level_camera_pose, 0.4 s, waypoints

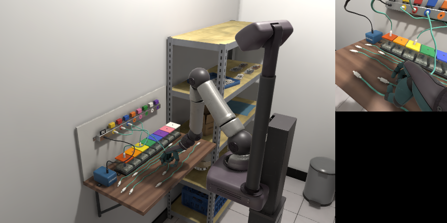R 4 957 1389, -18 90 -40, -91 0 41, 11, tips 17 29 107, 18 65 108, 7 44 74, -10 40 66, -21 39 60. Base. Camera 1854, 0 41 91, 100 0 0
R501739597482590460409500541011t500500500i500500500m500500500r500500500l500500500 B500500500

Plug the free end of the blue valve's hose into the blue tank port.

R502741597483588456407500536011
